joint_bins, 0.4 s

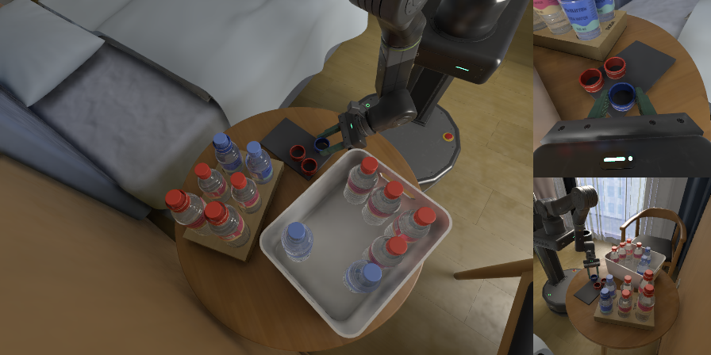R joints 16 80 114 -148 66 9, 489 -180 712, 49 -65 -58, -80 -60 0, 47. Torso joints 483. Camera 899 -9 1450, -28 -32 -90, -54 83 -12

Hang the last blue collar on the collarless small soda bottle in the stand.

128 93 144 133 112 117 105 128
